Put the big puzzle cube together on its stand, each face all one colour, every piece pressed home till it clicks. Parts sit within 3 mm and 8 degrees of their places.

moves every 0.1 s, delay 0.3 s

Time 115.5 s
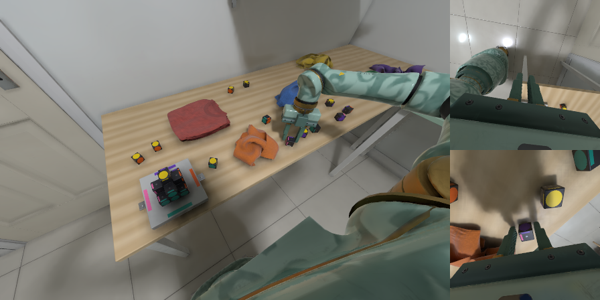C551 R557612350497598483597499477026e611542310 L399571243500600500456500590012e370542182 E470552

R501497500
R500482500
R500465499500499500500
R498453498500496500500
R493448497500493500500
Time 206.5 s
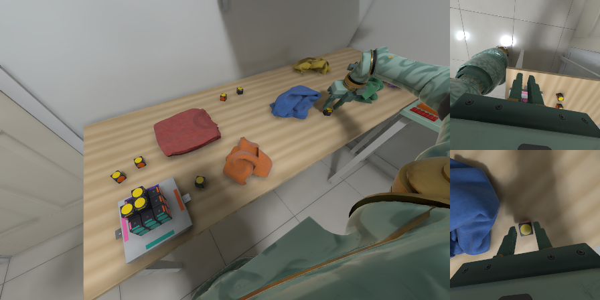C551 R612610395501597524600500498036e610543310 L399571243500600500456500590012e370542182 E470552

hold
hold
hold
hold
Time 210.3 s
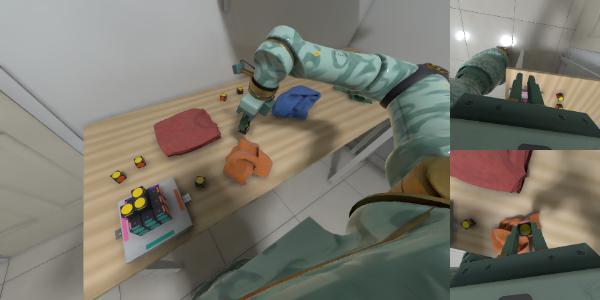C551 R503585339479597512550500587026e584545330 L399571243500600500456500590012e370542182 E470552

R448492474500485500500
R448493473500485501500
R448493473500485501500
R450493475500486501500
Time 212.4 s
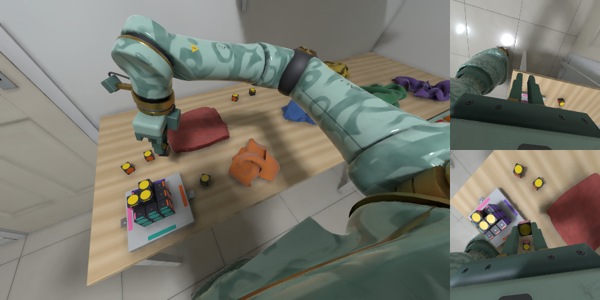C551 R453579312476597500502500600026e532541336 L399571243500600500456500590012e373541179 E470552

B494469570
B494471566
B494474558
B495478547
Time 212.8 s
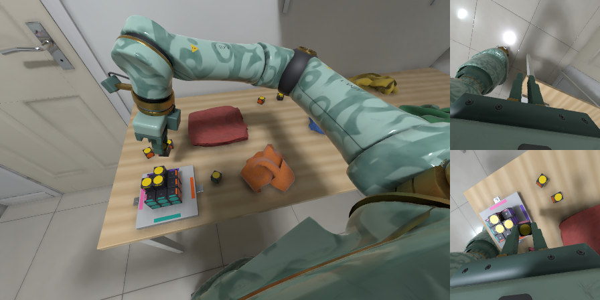C551 R453579312476597500502500600026e534541336 L399571243500600500456500590012e370542182 E470552

B496483536
B498490523
hold
hold
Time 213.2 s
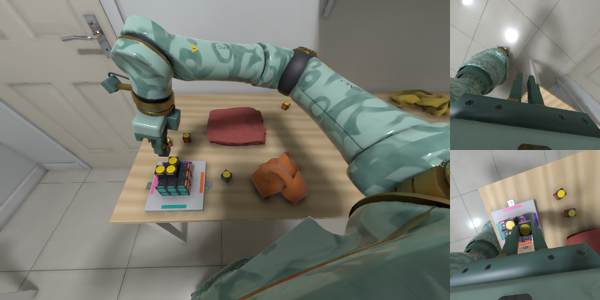C551 R453579312476597500502500600026e533541336 L399571243500600500456500590012e370542182 E470552

hold
hold
hold
hold
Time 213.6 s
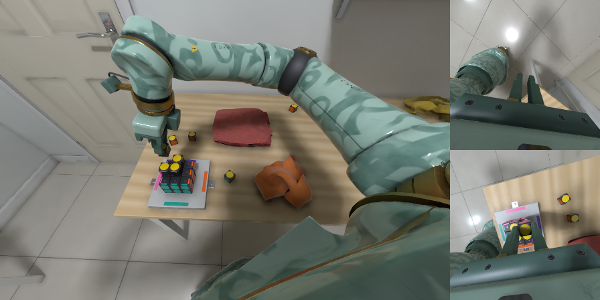C551 R453579312476597500502500600026e534541335 L399571243500600500456500590012e370542182 E470552

R499503501
R498506502
R498508501
R499508500
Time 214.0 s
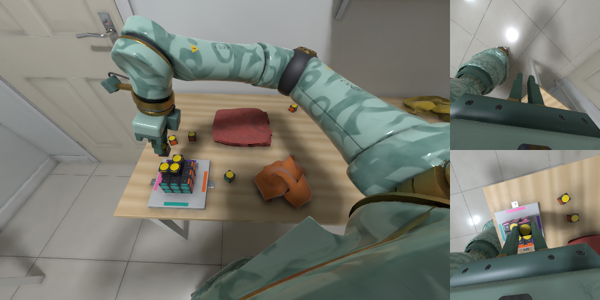C551 R452579312476597500502500600026e534541336 L399571243500600500456500590012e370542182 E470552

hold
hold
hold
hold
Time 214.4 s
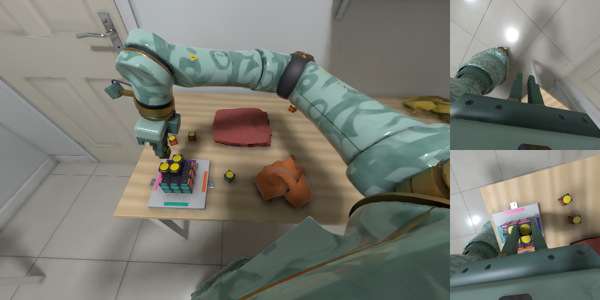C551 R452583313476597500502500600026e533543335 L399571243500600500456500590012e370542182 E470552

hold
R501503498500500498500
R502507496
R502510496500499499500
R502512497
R502510498
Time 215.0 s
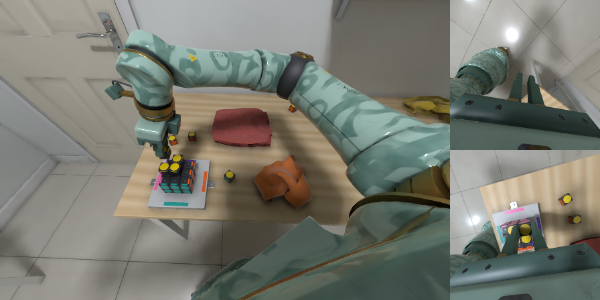C551 R452584312478598500502500600026e533544335 L399571243500600500456500590012e370542182 E470552

R502507499
hold
R501501499
hold
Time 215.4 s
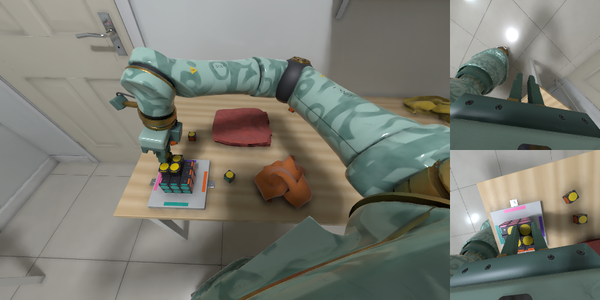C551 R453588311478598500501500600026e533546335 L399571243500600500456500590012e370542182 E470552

hold
R500499499500500500510
hold
R500499500
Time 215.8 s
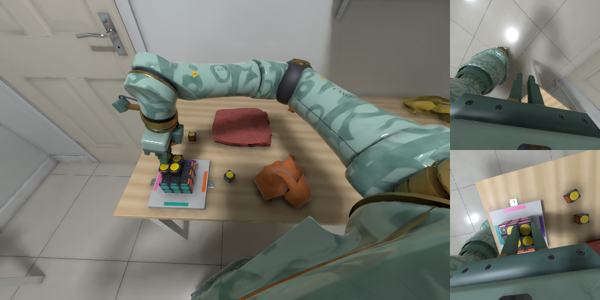C551 R453589311478598500501500600027e534547335 L399571243500600500456500590012e370542182 E470552

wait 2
R501497501
R501495504500500498500
R501496512500500488500
R501498517500500479500
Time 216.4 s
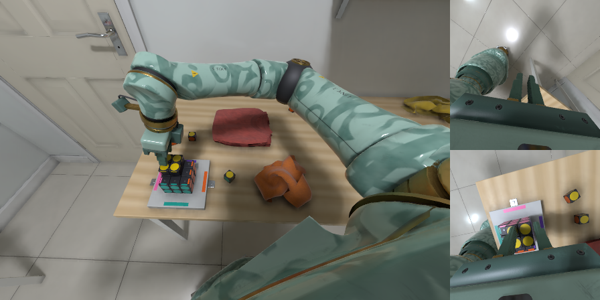C551 R453589311478598500501500600036e534546335 L399571243500600500456500590012e370542182 E470552

R500500511500500484500
R501502504
R502505500
R502508499
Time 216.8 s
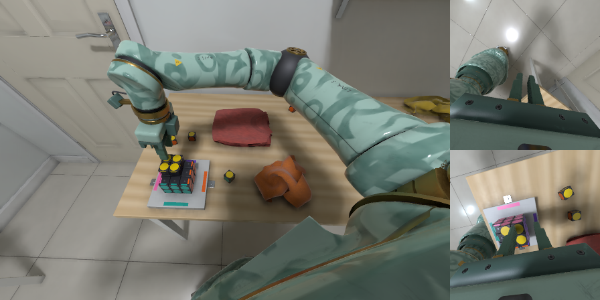C551 R453588316498600500501500600036e525538333 L399571243500600500456500590012e370542182 E470552

R501511499
R501514499
R501516499
R501517499
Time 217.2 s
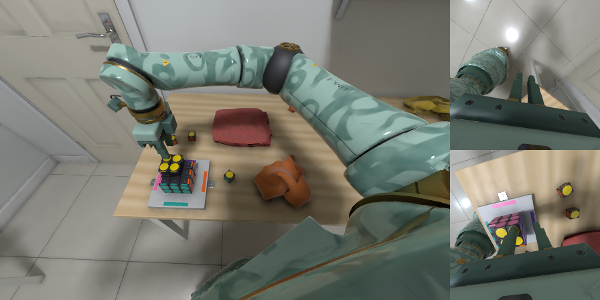C551 R453590317500600500501500600036e525539333 L399571243500600500456500590012e370542182 E470552

hold
R501515499
R501503500501500499500
R500488500
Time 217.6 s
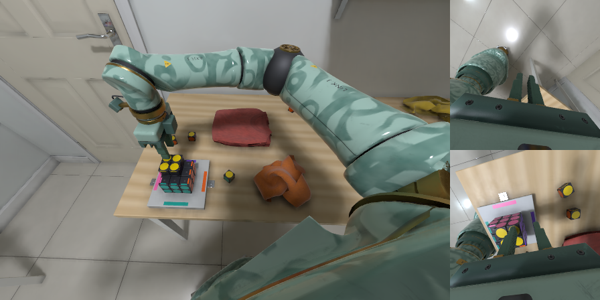C551 R453590317499600499501501600035e525540334 L399572244500600500456500590012e370542183 E470552

R500474500
R501469499
R501480499
R500492500
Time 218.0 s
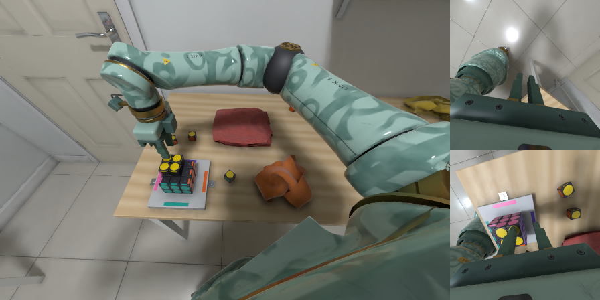C551 R454586317500600499501501600036e525535333 L399571243500600500456500590012e371541182 E470552

R500497500
hold
hold
R500500500
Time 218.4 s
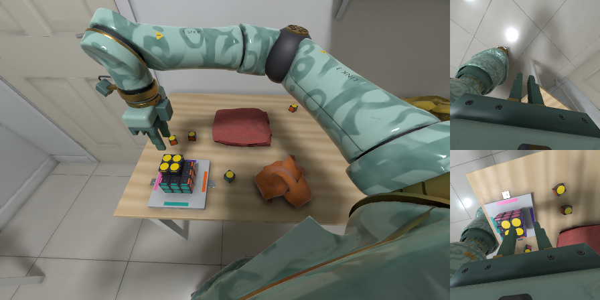C551 R454579317500600500501500600036e525532333 L399571243500600500456500590012e370541182 E470552

R499502502500502500500
R496509513500514500500
R492517527500528500500e496517500
R488523537500537500500e492522498
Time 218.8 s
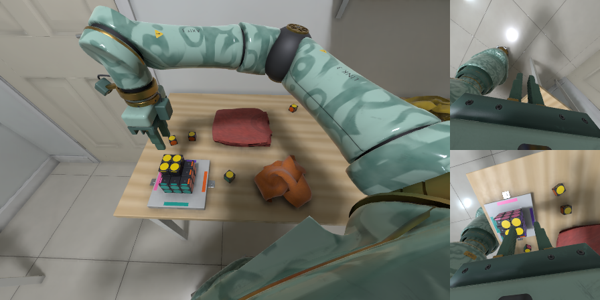C551 R453579317500600500501500600036e525532333 L399571243500600500456500590012e370541182 E470552

R486527543500544500500
R485529546501547500500
R486529543501545500500
R491526531501536501500
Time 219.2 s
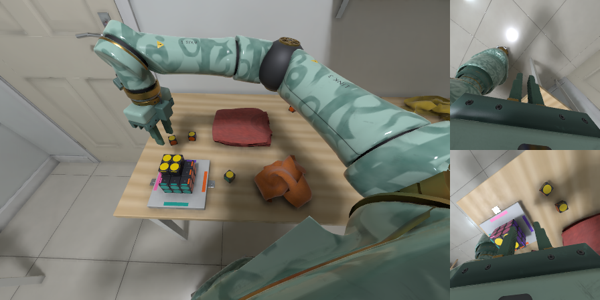C551 R449587330501600500545500589036e521540331 L399571243500600500456500590012e370541182 E470552

R495521519501525501500
R498511508501513500500
R499503502
hold
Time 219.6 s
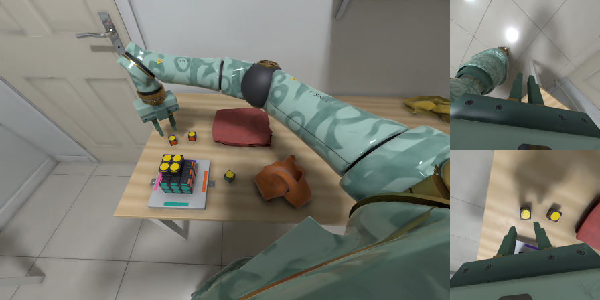C551 R444600345501600500588499548036e515547328 L399571243500600500456500590012e370541182 E470552

hold
hold
R500510500
R500520499501500501500
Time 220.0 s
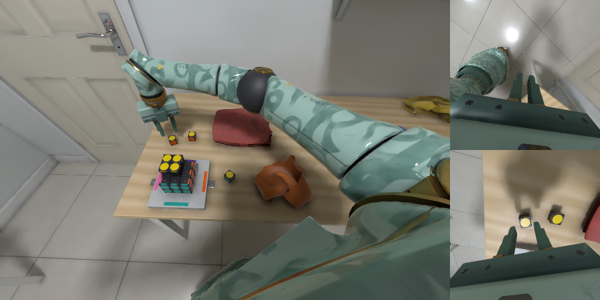C551 R443601347501600500591499541036e514548328 L399571243500600500456500590012e370542182 E470552

R500521499
R501518500
R500511500
R500506500
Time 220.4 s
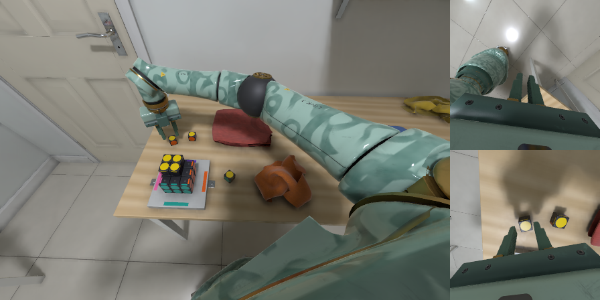C551 R443609347500600501591499541036e514552327 L399571243500600500456500590012e370542182 E470552

hold
hold
hold
R500499499500500500464
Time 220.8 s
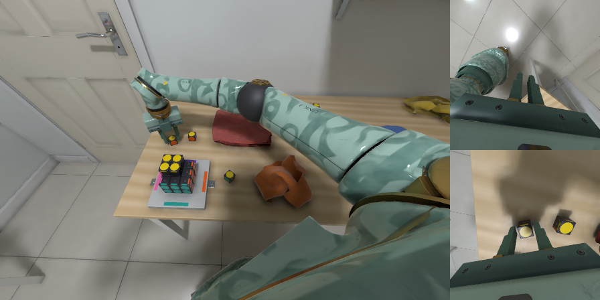C551 R443612347500600501591499541036e514554327 L399571243500600500456500590012e370542182 E470552

hold
hold
hold
R502490498500499500500
R503474496500498500500
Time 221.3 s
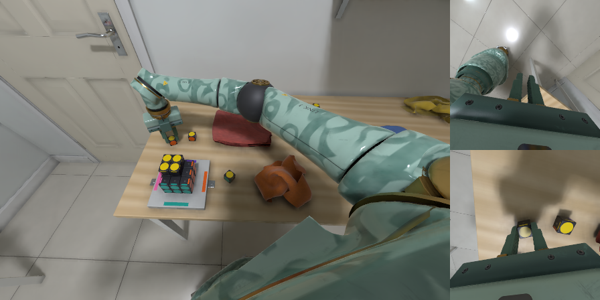C551 R443612347500600501591499541026e514553327 L399571243500600500456500590012e370542182 E470552

R507462488500490500500
R514458475500478500500e520480512
R520460465499470500500
R524464459499468499500
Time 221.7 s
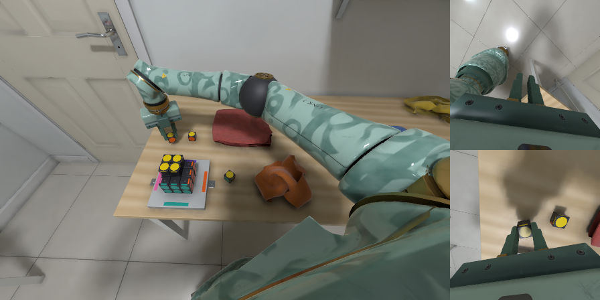C551 R445602344500600502588499548026e517548329 L399571243500600500456500590012e370542182 E470552

R526470455499468499500
R527476453499468499500
R528482451499467499500
R529490449499467499500
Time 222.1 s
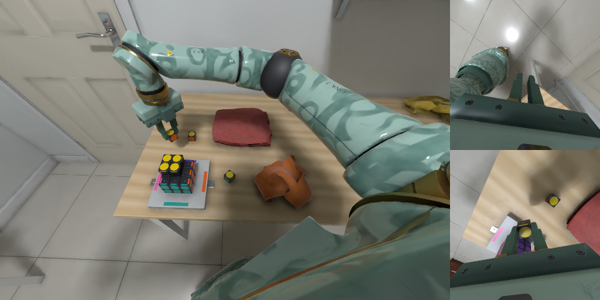C551 R454586328499600501557499582026e528539334 L399571243500600500456500590012e370542182 E470552

R525500456500471499500e506501501
R516509471500479499500
R508511485499487499500
R503507494499494499500
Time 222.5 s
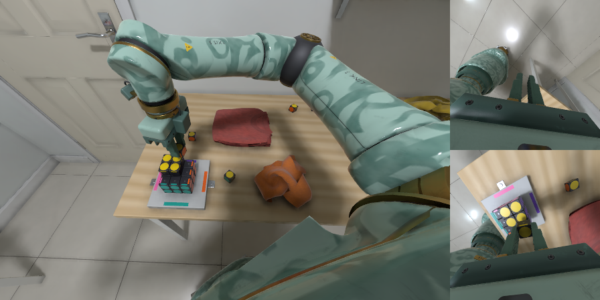C551 R466582308499600501513499599026e534536336 L399571243500600500456500590012e370542182 E470552

hold
hold
hold
hold
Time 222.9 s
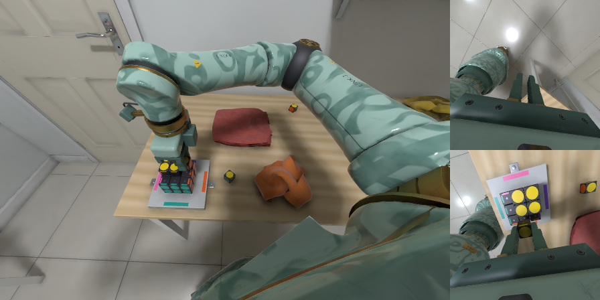C551 R468585304500600501501499600026e534538336 L399571243500600500456500590012e370542182 E470552

R500503500499500501500
R499508500
R498513500
R498515500
R498513500
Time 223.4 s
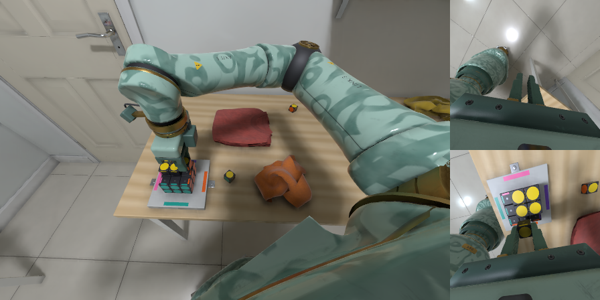C551 R468587304500600500501500600026e534539336 L399571243500600500456500590012e370542182 E470552

R499509500
R500507499
R500508499
R500512499
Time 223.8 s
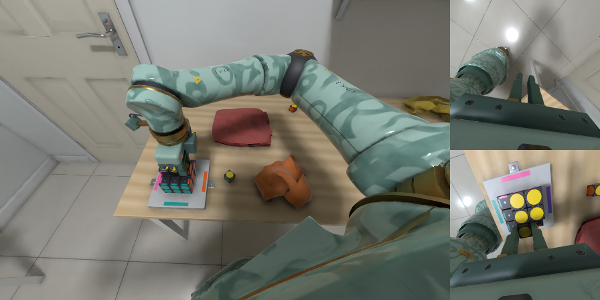C551 R467592304500600500501500600026e534543335 L399571243500600500456500590012e370542182 E470552

R500516500499500500500
R500516500
R500517500
hold
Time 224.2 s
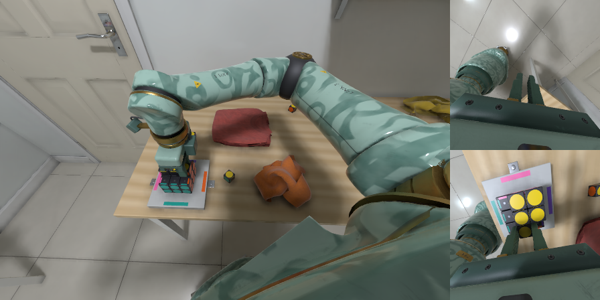C551 R467593304499600500501500600026e533544336 L399571244500600500456500590012e370542183 E470552

R500516500
R500511500
R500506500
R500505500
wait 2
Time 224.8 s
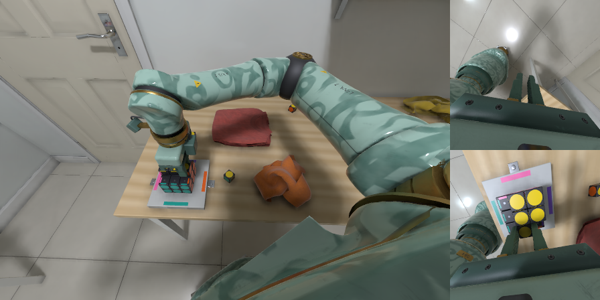C551 R467593304499600500501501600026e534543336 L399571244500600500456500590012e370542182 E470552

hold
R500505500500500500510
hold
hold
hold
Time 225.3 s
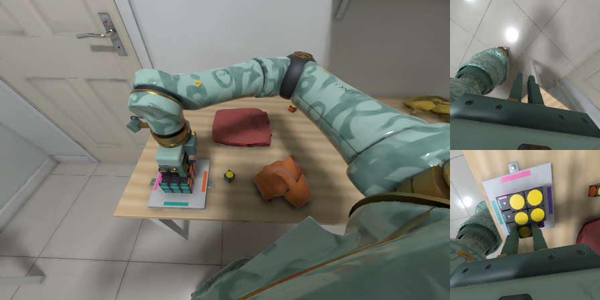C551 R467593304499600500501500600029e534544336 L399571243500600500456500590012e370542182 E470552

R501497499
R500491499
R500482500
R501469500
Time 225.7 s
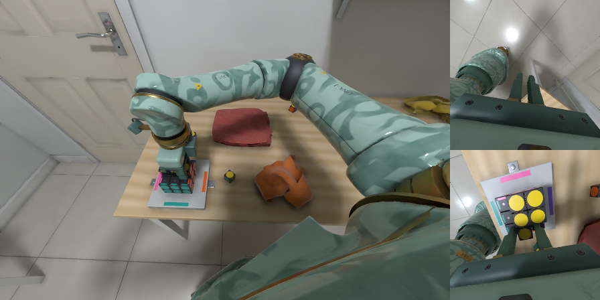C551 R467594304499600500501500600036e534544336 L399571243500600500456500590012e370541182 E470552

R501462499
R500473499
R500489500
hold
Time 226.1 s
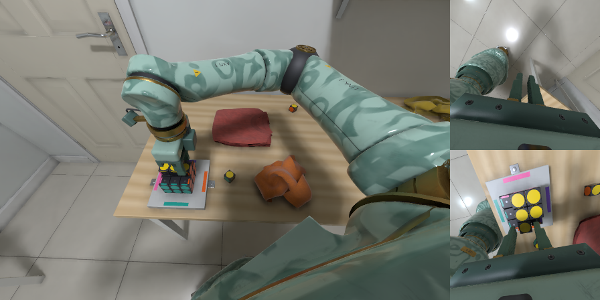C551 R467584304499600500501501600036e534536335 L399571243500600500456500590012e370541182 E470552

hold
hold
R498506516
R496512534500500499500
